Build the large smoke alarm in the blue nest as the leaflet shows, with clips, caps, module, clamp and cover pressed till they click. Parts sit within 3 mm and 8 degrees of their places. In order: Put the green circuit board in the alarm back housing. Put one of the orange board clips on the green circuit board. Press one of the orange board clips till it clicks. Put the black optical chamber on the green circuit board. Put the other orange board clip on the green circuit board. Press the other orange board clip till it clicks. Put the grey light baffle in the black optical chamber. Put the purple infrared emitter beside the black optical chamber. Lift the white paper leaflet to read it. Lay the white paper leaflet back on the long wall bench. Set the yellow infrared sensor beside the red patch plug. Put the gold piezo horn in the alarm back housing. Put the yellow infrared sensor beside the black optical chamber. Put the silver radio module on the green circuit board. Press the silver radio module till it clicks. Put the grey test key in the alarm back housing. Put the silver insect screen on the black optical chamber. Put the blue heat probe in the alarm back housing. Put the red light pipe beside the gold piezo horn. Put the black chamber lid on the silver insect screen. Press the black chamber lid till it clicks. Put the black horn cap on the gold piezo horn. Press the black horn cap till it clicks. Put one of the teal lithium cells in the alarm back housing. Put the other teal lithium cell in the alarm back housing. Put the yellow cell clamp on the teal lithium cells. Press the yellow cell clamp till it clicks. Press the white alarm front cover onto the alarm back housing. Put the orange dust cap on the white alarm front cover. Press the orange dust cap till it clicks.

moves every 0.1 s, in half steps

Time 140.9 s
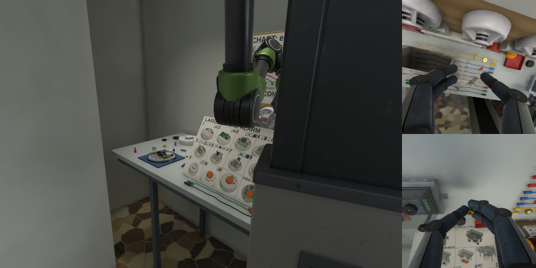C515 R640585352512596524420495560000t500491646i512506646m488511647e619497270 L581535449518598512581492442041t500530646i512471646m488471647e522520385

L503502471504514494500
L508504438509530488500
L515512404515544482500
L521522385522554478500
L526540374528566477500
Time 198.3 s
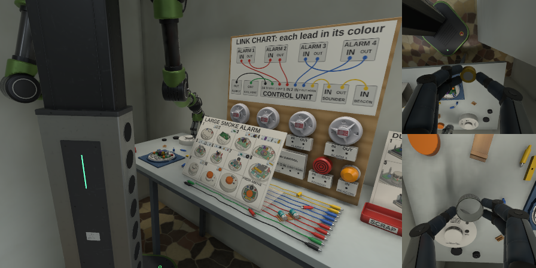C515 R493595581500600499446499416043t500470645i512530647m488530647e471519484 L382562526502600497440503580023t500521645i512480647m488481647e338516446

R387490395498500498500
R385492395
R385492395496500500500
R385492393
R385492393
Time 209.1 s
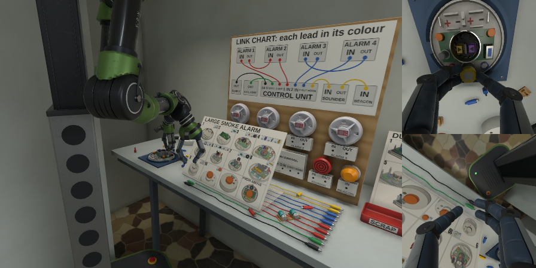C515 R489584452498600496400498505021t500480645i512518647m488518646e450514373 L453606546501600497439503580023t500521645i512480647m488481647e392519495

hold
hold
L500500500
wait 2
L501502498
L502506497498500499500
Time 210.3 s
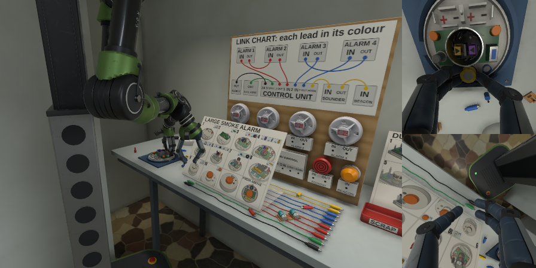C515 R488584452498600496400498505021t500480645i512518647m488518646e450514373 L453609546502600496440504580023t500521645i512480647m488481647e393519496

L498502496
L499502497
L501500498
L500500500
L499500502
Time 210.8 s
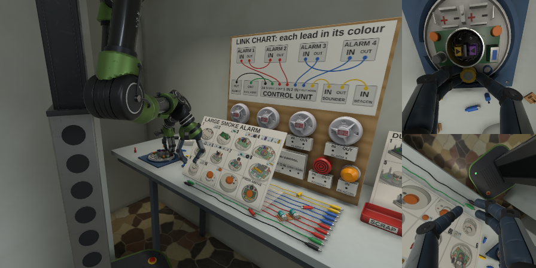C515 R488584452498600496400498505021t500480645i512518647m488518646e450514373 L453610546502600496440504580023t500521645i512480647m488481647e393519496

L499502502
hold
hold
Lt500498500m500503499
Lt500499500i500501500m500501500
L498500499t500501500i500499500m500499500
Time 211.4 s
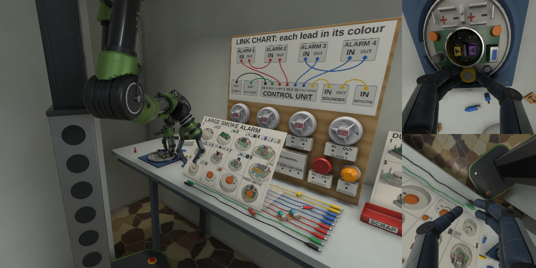C515 R488584452498600496400498505021t500480645i512518647m488518646e450514373 L453610546502600496440504580023t500520645i512480647m488481647e393519496

Lt500502500i500498500m500497500
Lt500504500i500497500m500496500
Li500497500
hold
Lt500504501i500498500
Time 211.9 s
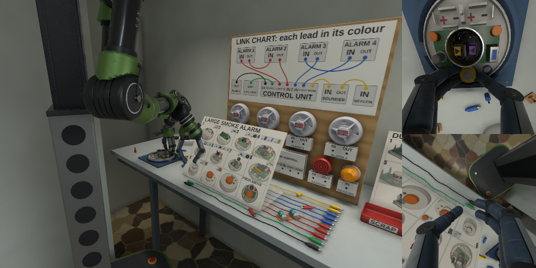C515 R489584452498600496400498505021t500480645i512518647m488518646e450514373 L453610546502600496440504580026t500521644i512477647m488479646e393519496

Lt500505501i500498500m500496501
L498492499
L498480499t500506501
L498458499m500496501
L500444500i500501500m500499500
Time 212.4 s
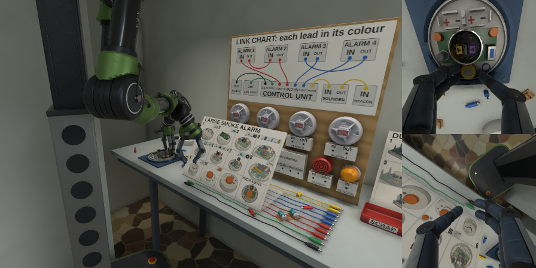C515 R489584452498600496400498504021t500480645i512518647m488518646e450514373 L453605546502600496440504580034t500527645i512476647m488475647e392519496

L500454500t500499500i500501500
Lt500498500i500501500m500501499
Li500499500
Li500499500
hold
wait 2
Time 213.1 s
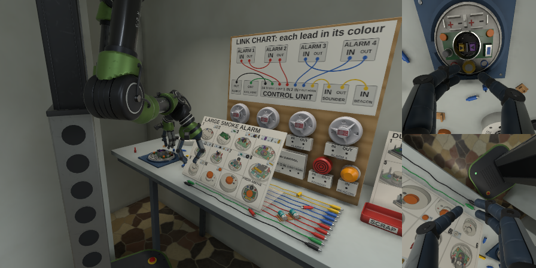C515 R488584452498600496400498505021t500480645i512518647m488518646e450514373 L453601546502600496440504580032t500525645i512476647m488476646e390519495

L500476507501496498500t500499500i500501500
L502456520501490498500t500494498i500505499m500504499
L509460547499476497500t500497500i500504500m500503500
L516480575497464498500t500495499i500504499m500504499
L519502593497454498500t500489497i500509498m500509498
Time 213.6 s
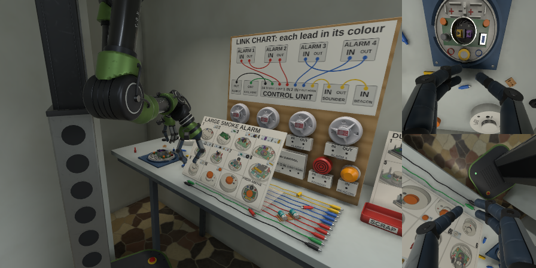C515 R488584451498600496400498505021t500480645i512518647m488518646e450514373 L455595555504600496428506569023t500520645i512480646m488479646e395519495

L521516594499454497500t500499500i500502500m500501500
L515538569499466497500t500493498i500507498m500506499
L508554537500482500500t500506502i500496501m500497501
L500546512500492500500m500497501
Lt500506502
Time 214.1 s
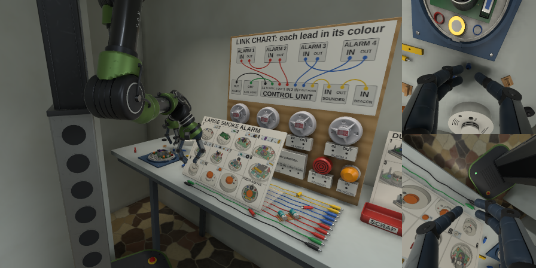C515 R489584452498600496400498504021t500480645i512518647m488518646e450514373 L457604566506600496416507554021t500520645i512481646m488481646e408521504

L498506499m500498501
hold
hold
hold
hold
L499510497
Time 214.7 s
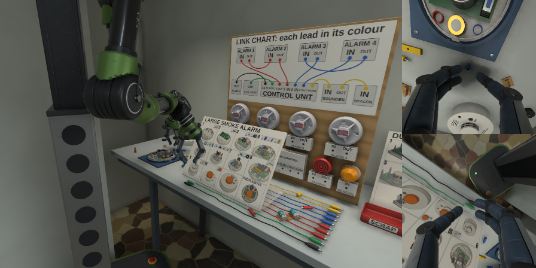C515 R489584452498600496400498505021t500480645i512518647m488518646e450514373 L457604566506600496416507554024t500521645i512480646m488480646e408521504

L499524497502502501500t500494498i500504499m500504499
L499534497t500497500i500502500m500503500
L501536498t500496499i500503499m500504499
L498532499t500490496i500508497m500509497
L498526499t500499500i500500501m500501500
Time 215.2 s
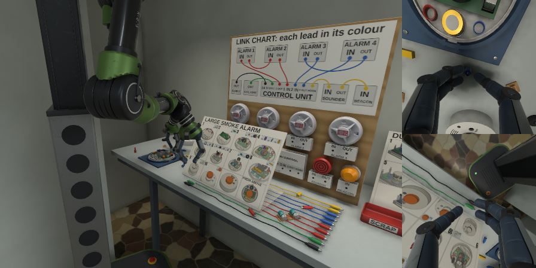C515 R489584452498600496400498505021t500480645i512518647m488518646e450514373 L458611566505600497416506554014t500516644i512484645m488485645e410521506

L498516499t500494498i500505499m500505499
Lt500505503i500498502m500497502
Lt500498500i500502500m500502500
Lt500505502i500498501m500497501
hold
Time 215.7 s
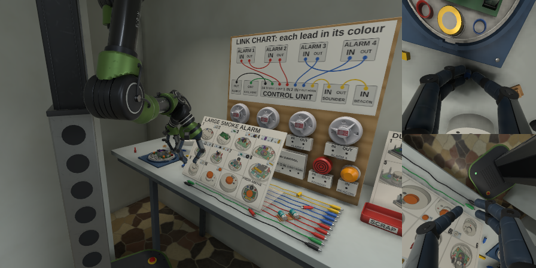C515 R489584452498600496400498505021t500480645i512518647m488518646e450514373 L458613566505600497416506554011t500515644i512486646m488486646e410521506

Lt500499501i500502501m500502501
Lt500497501i500503501
Li500504500
Lt500496500i500505500m500505500
Lt500495500i500505500m500505500
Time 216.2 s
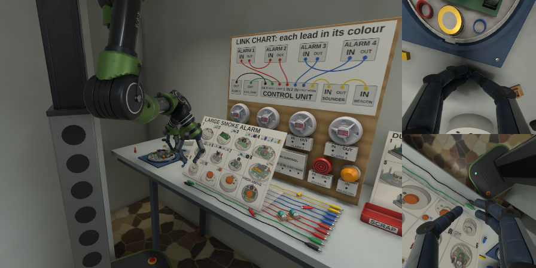C515 R489584452498600496400498505021t500480645i512518647m488518646e450514373 L458613566505600497416506554005t500512645i512489647m488489647e410521506

Lt500495500i500505500m500505500
Lt500501500i500505500m500501500
Lt500498499i500502499m500502499
Lt500496498m500503498
L497494501i500501499
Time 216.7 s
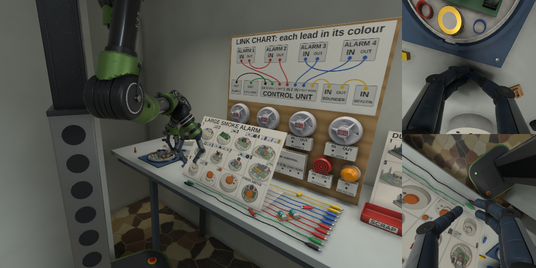C515 R489584452498600496400498505021t500480645i512518647m488518646e450514373 L458613566505600497416506554002t500511646i512491647m488491647e410521506

L497488501i500502499m500503499
L498480499
L498472499
L498462499
L498456499
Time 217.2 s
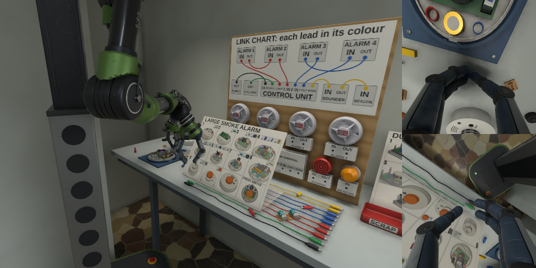C515 R489584452498600496400498505021t500480645i512518647m488518646e450514373 L457607566506600497416506554002t500510645i512491647m488491647e409521505

L498468499
L499482497
hold
hold
hold
L494474494500498500500
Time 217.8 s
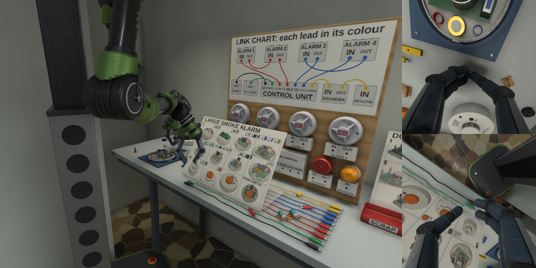C515 R489584452498600496400498505021t500480645i512518647m488518646e450514373 L457604566505600497416506554002t500510645i512491647m488491647e408521504

L482452483500494500500
L459450455498484499500
L437470430498476499500
L433504425498474499500
L445532437498478499500
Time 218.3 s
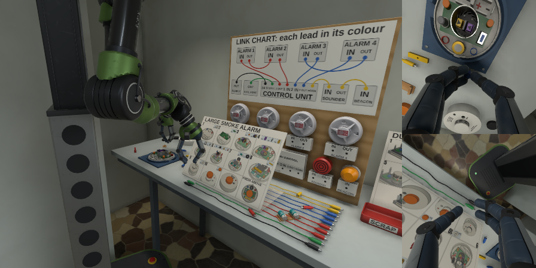C515 R489584452498600496400498504021t500480645i512518647m488518646e450514373 L449597556506600497410507544002t500510645i512491647m488491647e398520495

L467550462
L485556482
L496540495
hold
hold
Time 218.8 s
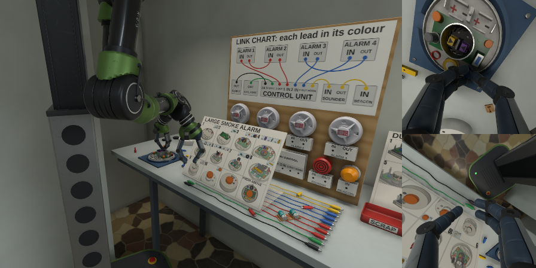C515 R489584452498600496400498505021t500480645i512518647m488518646e450514373 L445607551507600497408508539002t500510645i512491647m488491647e396519494

L498500499
hold
hold
L498502499
L498504499499500497500
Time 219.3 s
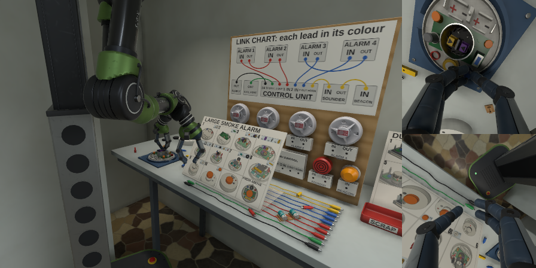C515 R488584452498600496400498505021t500480645i512518647m488518646e450514373 L445607551507600497408508539002t500510645i512491647m488491647e396519494

L498510499
L498514499
L498512499
hold
hold
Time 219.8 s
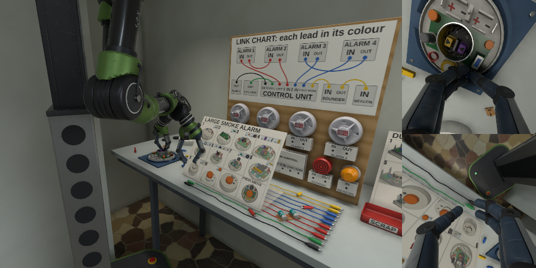C515 R488584452498600496400498504021t500480645i512518647m488518646e450514373 L445609551508600496408509539002t500510645i512491647m488491647e396519494

Lt500498499m500502499
Lt500499500i500501500m500501500
Lt500501500i500499500m500499500
Lt500502500i500498500m500498500
Lt500504500i500496500m500496500
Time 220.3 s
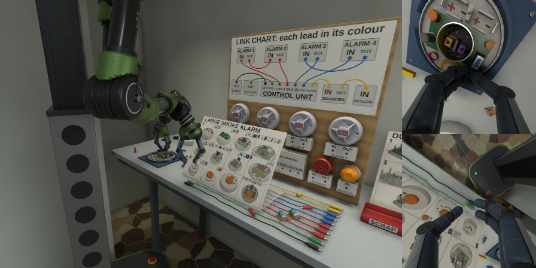C515 R488584452498600496400498505021t500480645i512518647m488518646e450514373 L445609551508600496408509539004t500510645i512489647m488489647e396519494

Lt500505501i500496500m500496500
Lt500506501i500496500m500496500
Lt500506501
L498500499t500506501i500499500m500499500
L498492499t500506502
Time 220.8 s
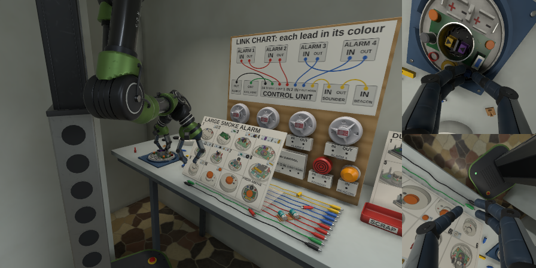C515 R489584452498600496400498505021t500480645i512518647m488518646e450514373 L445609551508600496408509539012t500514644i512485647m488485647e396519494

L498480499
L500458500i500499500
L500446500t500498500
L498456499i500500499
L498476499
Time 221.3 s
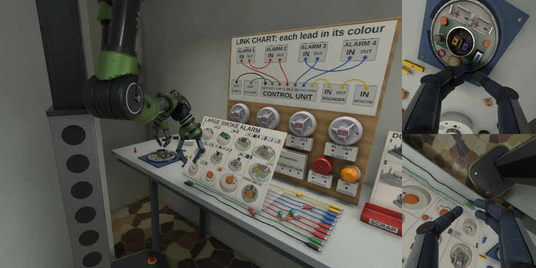C515 R488584452498600496400498504021t500480645i512518647m488518646e450514373 L445600551508600496408509539014t500516646i512485647m488485647e394519492

hold
hold
hold
L478490510499480502500t500504500i500496501m500496500
L454480519496458502500t500505500i500494501m500495500
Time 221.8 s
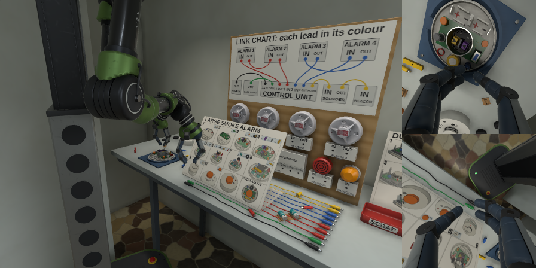C515 R488584452498600496400498505021t500480645i512518647m488518646e450514373 L443599552508600496406508533016t500517646i512484646m488484647e394519492

L425478528495434504500
L408484529494420506500i500497500
L395498528496410507500
L388512524498408508500
L381522515500412507500
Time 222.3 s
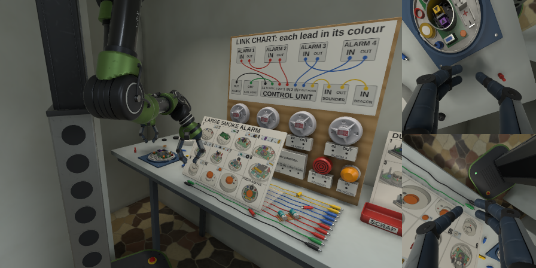C515 R488584452498600496400498505021t500480645i512518647m488518646e450514373 L422598558507600497404506471023t500521646i512480647m488480647e400519488

L379526507504422505500
L386530499508442502500
L402532493509460501500
L435524492
L468514495
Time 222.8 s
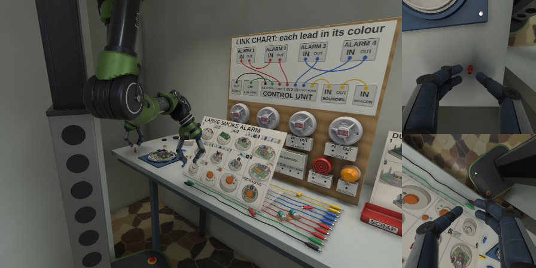C515 R488584452498600496400498505021t500480645i512518647m488518646e450514373 L401604557506600504420507440023t500521646i512480647m488480647e407519485

hold
hold
hold
hold
hold
L499510502500498500500t500497499i500502499m500503499
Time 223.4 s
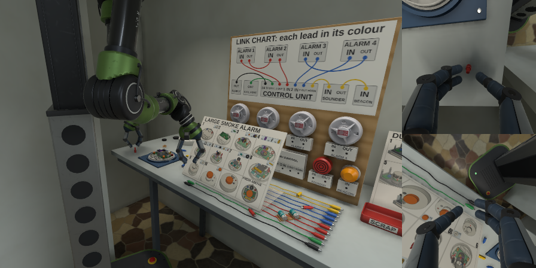C515 R488584452498600496400498504021t500480645i512518647m488518646e450514373 L400604557506600504420507440023t500521646i512480647m488480647e408519485

L498524503t500491497i500507498m500508498
L498534503t500497499i500502499m500503499
L499536502t500491497i500507498m500507498
L500532500t500502501i500500501m500499501
L500526500t500496499i500503500m500504499
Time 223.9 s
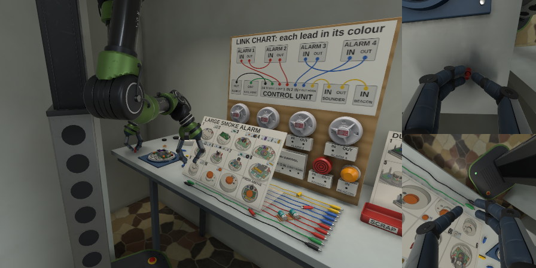C515 R488584452498600496400498505021t500480645i512518647m488518646e450514373 L400612558506600504421507439010t500514644i512486645m488486646e408519488

L498516499t500504502i500498501m500497501
Li500499501
hold
L500500500
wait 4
L501500498
hold
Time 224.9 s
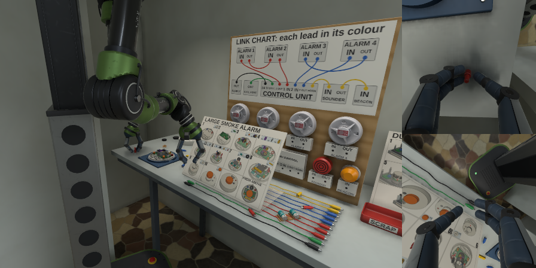C515 R488584452498600496400498505021t500480645i512518647m488518646e450514373 L400613558506600504421507439015t500516645i512484647m488484646e408519489

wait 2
Lt500496500i500504500m500503500
Li500505500m500504500
Lt500495500i500505500m500504500
L497500501t500495500i500505500m500504500
Lt500495500i500505500m500504500
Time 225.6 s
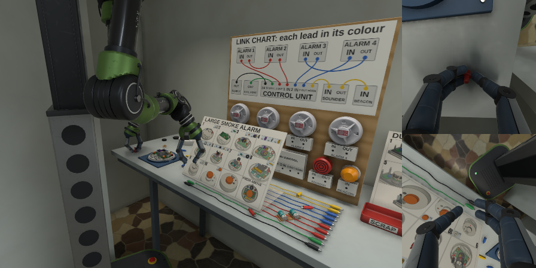C515 R488584452498600496400498505021t500480645i512518647m488518646e450514373 L400613558506600504421507439006t500512645i512489647m488488646e408519489

Lt500495500i500505500m500504500
L500498500t500501500i500506500m500499500
Lt500497499i500502499m500502499
Lt500497498
L500496500t500494498i500502498m500504499
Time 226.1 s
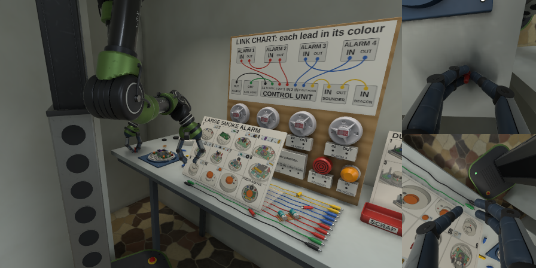C515 R488584452498600496400498505021t500480645i512518647m488518646e450514373 L400613558506600504421507439003t500510646i512492647m488489647e408519489

L498490499t500495498
L498480499
L499470497
L499462497
L500458500
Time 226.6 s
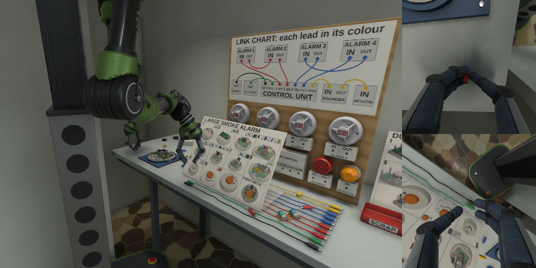C515 R488584452498600496400498505021t500480645i512518647m488518646e450514373 L400608558506600504421507439002t500509645i512491647m488489647e408519487

L500468500
hold
hold
hold
L524494496500508500500
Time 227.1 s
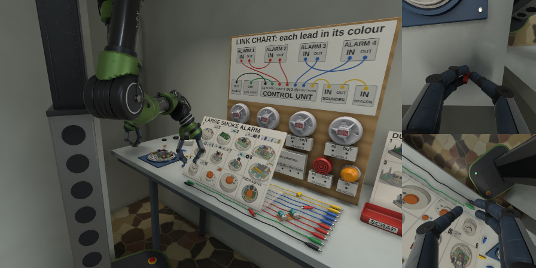C515 R488584452498600496400498505021t500480645i512518647m488518646e450514373 L400604558506600504421507439002t500509645i512491647m488489647e408519485

L550488490500518500500
L579482482500530500500
L598480477500538500500
L617478472498548499500
L630476466498560499500
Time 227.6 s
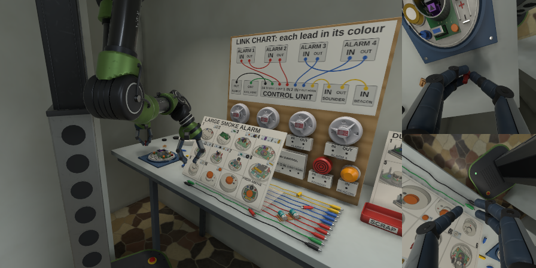C515 R488584452498600496400498505021t500480645i512518647m488518646e450514373 L420600554505600502408506462002t500509645i512491647m488489647e400518484

L640474460498572499500
L644474458498580496500
L641484456498580496500
L628498453498578496500
L602520449499568497500
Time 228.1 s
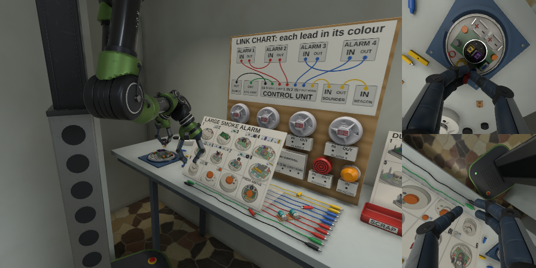C515 R488584452498600496400498504021t500480645i512518647m488518646e450514373 L450597545505600498402506519002t500509645i512491647m488489647e395519494

L574538451499556497500t500497499
L541550466499536497500
L519552484
L503536495
hold
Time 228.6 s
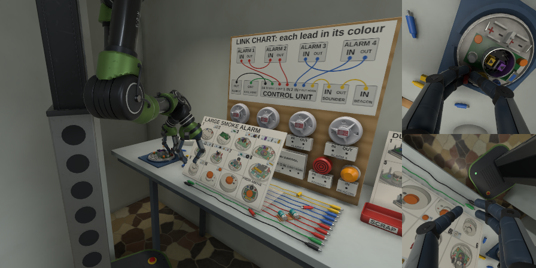C515 R489584452498600496400498504021t500480645i512518647m488518646e450514373 L458607539506600497408506539002t500509645i512492647m488489647e397520499

L500504500
hold
L500500500
hold
L498502499
L499504497502500501500
L499510497
